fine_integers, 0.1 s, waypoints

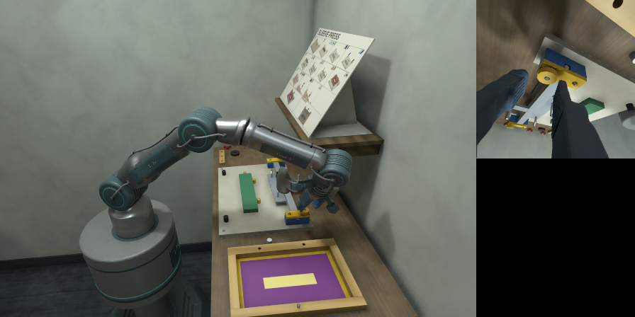R 640 -122 893, -17 49 -86, -97 -22 7, 39. Base. Camera 404 -855 1491, 4 88 -48, 100 -7 -6
64003,-12226,89346,-21596,17562,6644,3882,0,0,0

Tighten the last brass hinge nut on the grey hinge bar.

63953,-12195,89264,-21560,17616,6657,3882,34,-10,-6
